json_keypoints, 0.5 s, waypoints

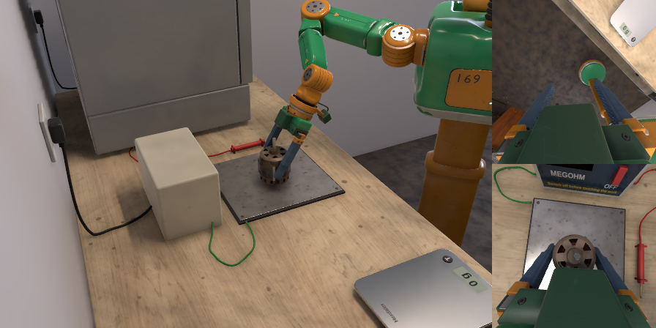R 269 -423 54, 34 -36 -87, -70 -71 2, 74. L 347 250 283, 0 0 -100, 0 -100 0, 80. Camera 1145 -106 656, -77 -34 -54, -38 93 -4
{"right": {"points": [228.9, -379.2, 158.1, 302.2, -389.4, 52.7, 236.3, -455.9, 54.9]}, "left": {"points": [347.5, 249.9, 402.8, 347.2, 200.1, 282.8, 347.2, 300.1, 282.9]}}

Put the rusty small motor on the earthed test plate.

{"right": {"points": [230.1, -379.1, 159.6, 305.6, -387.0, 54.0, 235.2, -458.0, 56.4]}, "left": {"points": [346.7, 250.9, 402.8, 346.6, 200.9, 282.9, 346.6, 300.9, 282.8]}}
